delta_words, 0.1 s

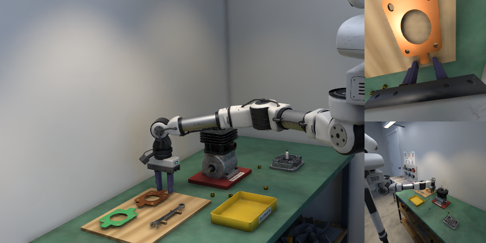R -98 653 1613, -1 100 0, -83 -1 56, 37. Base. Camera 680, -1 25 97, 100 6 0

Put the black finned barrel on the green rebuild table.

R up 4 tipaway 0 B500500500
